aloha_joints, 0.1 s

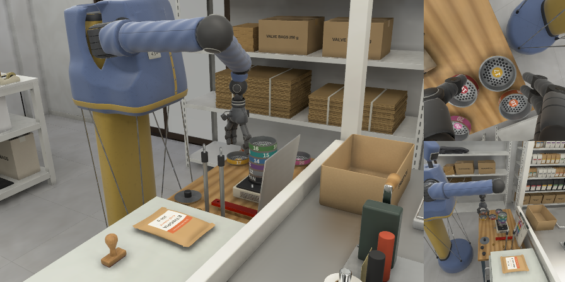R joints 97 10 -115 123 -67 -6 52, 501 67 847, 0 -1 -100, -86 52 -1, 115, tips 0 -70 177, 15 68 178, -15 68 178. Torso joints 721. Base. Camera 1410 -1474 1556, -53 77 -36, 83 55 -4
[1.699, 0.167, -2.005, 2.153, -1.169, -0.113, 0.909, 0.76, 0.000, -0.070, 0.177, 0.015, 0.068, 0.178, -0.015, 0.068, 0.178, 0.721, 0.000, 0.000, 0.000]

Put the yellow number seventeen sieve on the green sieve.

[1.677, 0.152, -2.012, 2.144, -1.167, -0.133, 0.924, 0.76, 0.000, -0.070, 0.177, 0.015, 0.069, 0.178, -0.015, 0.069, 0.178, 0.720, 0.000, 0.000, 0.000]
